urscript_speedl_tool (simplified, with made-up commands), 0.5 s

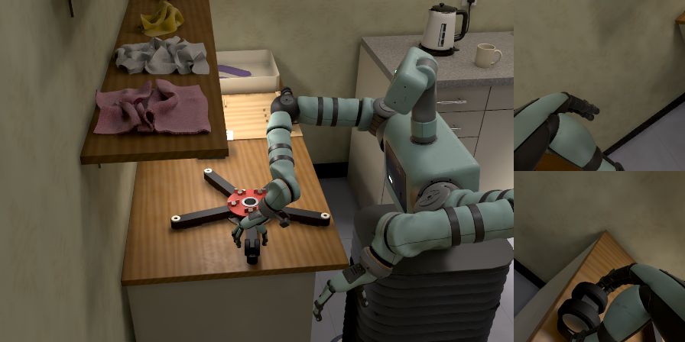R -17 1036 1244, 3 100 3, -100 3 2, 60, tips 13 3 104, 20 75 106, 6 76 105. L 166 812 775, 0 100 0, 97 0 25, 81, tips 13 10 103, 18 -89 104, 3 -90 105. Base. Camera 1123, 0 54 84, 100 0 0

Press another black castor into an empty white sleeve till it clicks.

right: speedl(in_tool([-0.005, -0.002, -0.076, 0.00, 0.00, 0.00]), a=5)
right: rq_move(70)
right: set_thumb([0.000, 0.000, 0.000])
right: set_index([0.000, -0.002, 0.000])
right: set_middle([0.000, -0.003, 0.000])
left: speedl(in_tool([0.000, 0.000, 0.000, 0.00, 0.00, 0.00]), a=5)
left: rq_move(0)
left: set_thumb([0.000, 0.000, 0.000])
left: set_index([0.000, 0.000, 0.000])
left: set_middle([0.000, 0.000, 0.000])
set_base([0.000, 0.000, 0.000])
